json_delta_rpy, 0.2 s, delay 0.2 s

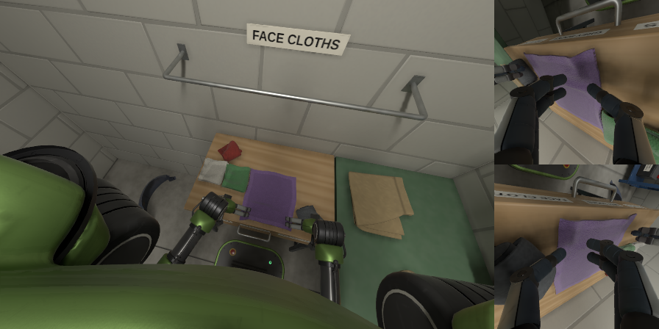R 305 -136 850, 20 57 -80, -28 81 51, 30, tips 0 -24 145, 12 23 147, -12 23 147. L 305 85 850, 20 -61 -77, 32 78 -53, 30, tips 0 24 145, 12 -23 146, -12 -23 146. Base. Head 14 60. Camera 95 16 1638, 49 12 -87, 24 -97 0

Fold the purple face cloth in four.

{"right": {"position": {"x": -0.8, "y": 2.2, "z": -0.4}, "rotation": {"roll": -3.2, "pitch": -0.8, "yaw": 6.4}}, "left": {"position": {"x": -1.2, "y": -1.8, "z": -0.6}, "rotation": {"roll": 3.6, "pitch": -1.3, "yaw": -6.2}}}
